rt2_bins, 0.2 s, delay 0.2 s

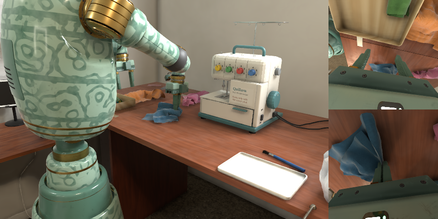R 515 40 35, -7 -5 -100, 98 17 -8, 2. L 363 254 120, 3 -17 -98, 99 17 0, 70. Base. Camera -243 -908 416, 56 77 -31, 81 -59 0

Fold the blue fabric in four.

0 128 128 127 128 126 128 246 128 128 128 128 128 128 92 128 128 128
